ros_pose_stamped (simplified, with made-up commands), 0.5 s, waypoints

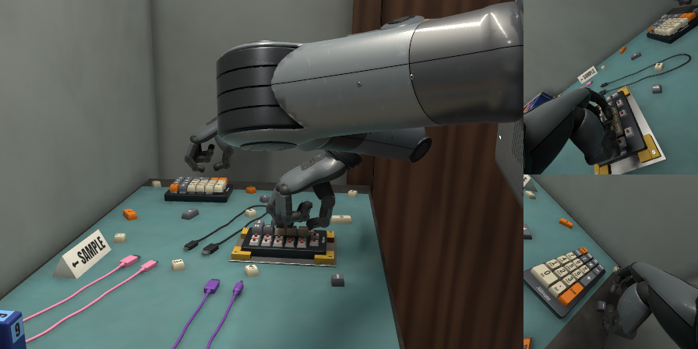R 692 -459 33, 0 0 -100, 94 35 0, 9, tips 18 28 107, 25 64 109, 6 44 74, -13 41 66. L 408 -137 34, 1 0 -100, -95 -30 -1, 9, tips 17 -29 107, 26 -64 109, 6 -44 75, -13 -40 66. Camera 243 672 348, 26 -93 -26, -96 -27 0
right_pose: {position: {x: 0.6917, y: -0.4588, z: 0.0330}, orientation: {x: 0.572, y: 0.820, z: 0.002, w: 0.001}}
right_gripper: {position: 0.0090}
right_thumb: {thumb_x: 0.0177, thumb_y: 0.0283, thumb_z: 0.1071}
right_index: {index_x: 0.0255, index_y: 0.0638, index_z: 0.1092}
right_middle: {middle_x: 0.0056, middle_y: 0.0437, middle_z: 0.0744}
right_ring: {ring_x: -0.0131, ring_y: 0.0406, ring_z: 0.0663}
left_pose: {position: {x: 0.4079, y: -0.1371, z: 0.0344}, orientation: {x: -0.805, y: 0.593, z: -0.004, w: 0.004}}
left_gripper: {position: 0.0086}
left_thumb: {thumb_x: 0.0174, thumb_y: -0.0288, thumb_z: 0.1073}
left_index: {index_x: 0.0255, index_y: -0.0641, index_z: 0.1087}
left_middle: {middle_x: 0.0056, middle_y: -0.0436, middle_z: 0.0746}
left_ring: {ring_x: -0.0131, ring_y: -0.0403, ring_z: 0.0662}

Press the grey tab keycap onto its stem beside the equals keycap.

right_pose: {position: {x: 0.6918, y: -0.4590, z: 0.0330}, orientation: {x: 0.570, y: 0.822, z: 0.004, w: 0.003}}
right_gripper: {position: 0.0086}
right_thumb: {thumb_x: 0.0168, thumb_y: 0.0274, thumb_z: 0.1072}
right_index: {index_x: 0.0252, index_y: 0.0640, index_z: 0.1092}
right_middle: {middle_x: 0.0056, middle_y: 0.0437, middle_z: 0.0745}
right_ring: {ring_x: -0.0132, ring_y: 0.0406, ring_z: 0.0664}
left_pose: {position: {x: 0.4138, y: -0.1466, z: 0.0577}, orientation: {x: -0.805, y: 0.593, z: -0.003, w: 0.003}}
left_gripper: {position: 0.0100}
left_thumb: {thumb_x: 0.0175, thumb_y: -0.0281, thumb_z: 0.1077}
left_index: {index_x: 0.0254, index_y: -0.0641, index_z: 0.1090}
left_middle: {middle_x: 0.0056, middle_y: -0.0437, middle_z: 0.0748}
left_ring: {ring_x: -0.0132, ring_y: -0.0405, ring_z: 0.0656}
